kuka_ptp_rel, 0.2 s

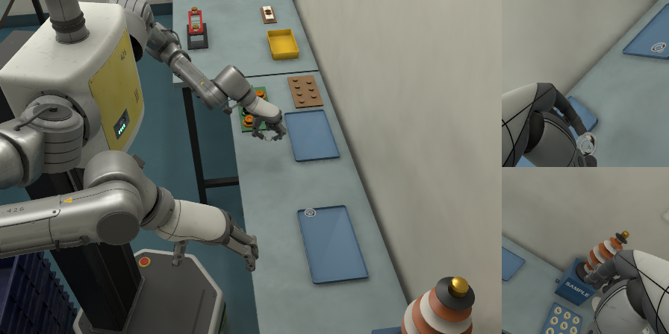R joints 78 123 -72 131 -82 46 -159, 419 -377 1241, 5 1 -100, 98 18 5, 104, tips 9 -10 133, 25 112 135, 7 113 135, -11 113 131. L joints -13 52 -31 134 3 -62 53, 417 318 884, 5 -1 -100, -100 3 -5, 16, tips 16 -28 122, 18 -72 123, 7 -48 72, -11 -45 64. Torso joints 835. Base. Camera 577 -823 1920, -14 69 -71, 99 16 -3

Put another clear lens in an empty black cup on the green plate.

R: PTP_REL {A1 0.00, A2 -0.05, A3 0.01, A4 -0.04, A5 0.00, A6 0.03, A7 0.00}
L: PTP_REL {A1 -6.95, A2 3.64, A3 5.29, A4 -0.32, A5 0.42, A6 5.30, A7 2.01}
L: GRIP(0.6)
